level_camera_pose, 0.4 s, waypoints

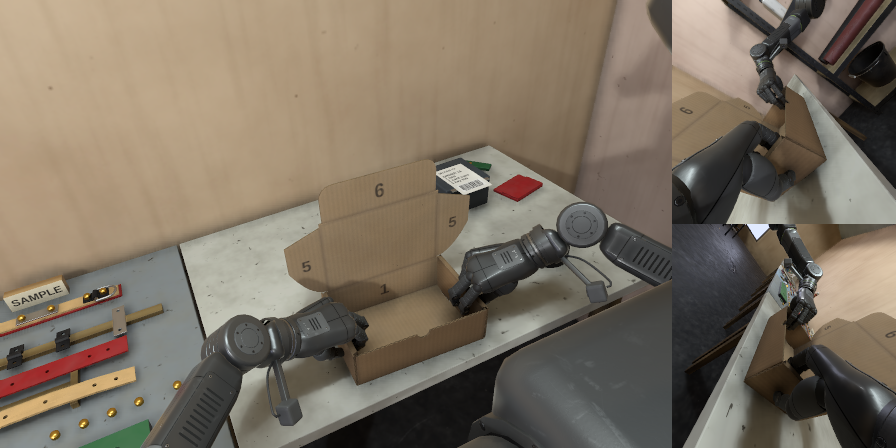R 171 620 599, -34 91 23, -92 -27 -29, 6, tips 16 37 124, 23 57 125, 6 59 125, -10 43 55, -22 41 51. L -41 620 524, 19 88 43, -87 36 -34, 11, tips 15 -33 123, 23 -58 124, 6 -60 124, -10 -44 57, -22 -41 51. Base. Camera 658, -6 58 81, 100 10 0
R543655400466591523408473471006t500500500i500500500m500500500r500500500l500500500 L490655381519588543413536466011t500500500i500500500m500500500r500500500l500500500 B500500500

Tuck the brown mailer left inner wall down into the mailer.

R542656399467592522408474471000t502513495i499494498m499493497r500500501l501500500 L489656380523588542415539465000t501486496i500503499m500503500r500501499
